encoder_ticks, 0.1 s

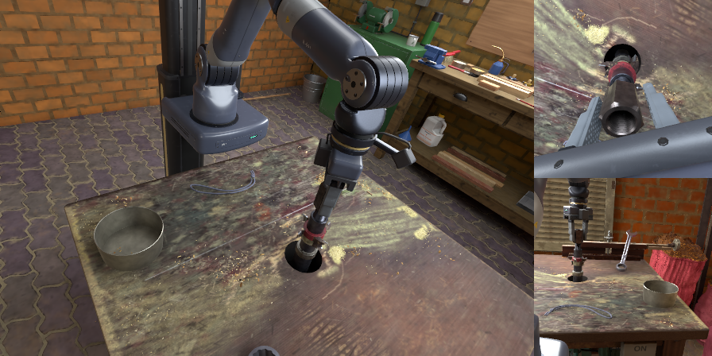R joints 11 47 53 0 80 131, 624 -106 179, 0 0 -100, 61 -79 0, 50. Torso joints 514. Camera 822 -488 529, -54 57 -62, 62 77 16
2170,2582,2648,2049,2959,3543,50,514

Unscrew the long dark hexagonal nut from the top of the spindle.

2170,2583,2646,2048,2960,3544,12,514
